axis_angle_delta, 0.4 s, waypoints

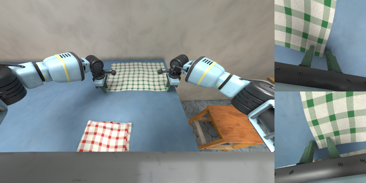R 608 -219 814, 1 1 -100, 100 0 1, 33. L 598 221 816, 2 0 -100, -100 -1 -2, 33. Base. Head 0 52. Camera 188 0 1307, 62 0 -78, 0 -100 0

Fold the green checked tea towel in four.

right position: 0.0 -0.1 -0.4
left position: -0.1 0.0 -0.5; rotation: 0.71 -0.70 0.00 0.7
base: 0.0 0.0 0.0
head: -0.1 -0.1
